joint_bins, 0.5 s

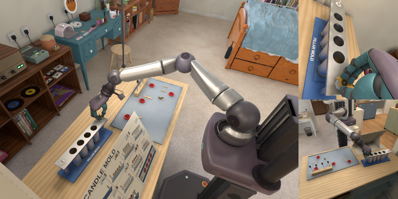R joints 38 85 71 66 -50 46 -48, 686 35 146, 0 0 -100, 51 86 1, 6, tips 14 35 124, 23 58 125, 6 54 124, -10 43 56, -22 42 51. Torso joints 860. Base. Camera 279 539 891, 20 -69 -70, -93 -35 8

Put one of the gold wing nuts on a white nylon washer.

128 125 127 132 128 126 132 85 126 104 131 130 149 131 128 147 130 128 128 130 128 127 131 128 128 128 128
